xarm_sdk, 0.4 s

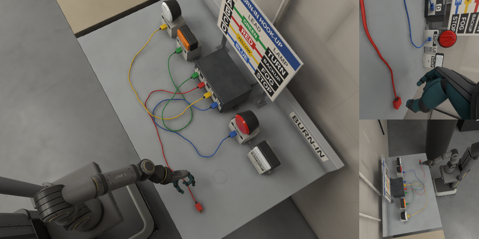R 472 -124 77, 4 -71 -71, 100 6 0, 25, tips 13 14 104, 13 64 105, 5 37 62. Base. Camera 393 -207 1255, 15 28 -95, 87 -49 0
arm.set_servo_cartesian([471.6, -124.4, 77.2, 179.9, 45.1, 93.4])
arm.set_gripper_position(259)
arm.move_thumb(13.1, 13.5, 104.3)
arm.move_index(13.2, 64.4, 105.0)
arm.move_middle(5.1, 37.0, 62.2)
base.move(0.0, 0.0, 0.0)

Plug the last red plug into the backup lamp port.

arm.set_servo_cartesian([469.0, -160.5, 56.9, 180.0, 45.3, 90.0])
arm.move_thumb(13.2, 13.4, 104.3)
arm.move_middle(5.1, 37.1, 61.9)
base.move(-0.1, -0.1, 0.0)
